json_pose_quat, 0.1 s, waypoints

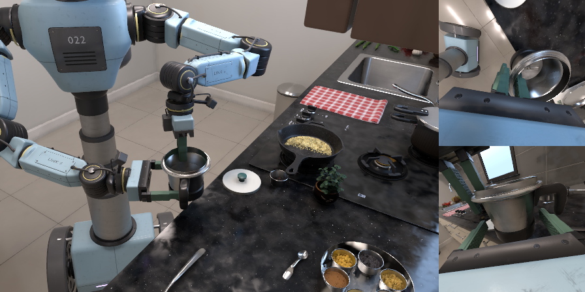R 457 228 960, 18 98 1, 98 -18 -1, 110. L 412 248 1004, 13 0 -99, 99 -1 13, 12. Camera 1191 133 1539, -81 22 -54, 24 97 4
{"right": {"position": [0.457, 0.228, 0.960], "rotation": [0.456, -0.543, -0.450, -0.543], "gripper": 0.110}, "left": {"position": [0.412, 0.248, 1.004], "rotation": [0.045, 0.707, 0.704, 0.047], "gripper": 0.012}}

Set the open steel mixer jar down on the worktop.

{"right": {"position": [0.433, 0.132, 0.970], "rotation": [0.455, -0.541, -0.453, -0.543]}, "left": {"position": [0.430, 0.312, 0.996], "rotation": [0.050, 0.772, 0.632, 0.043], "gripper": 0.001}}
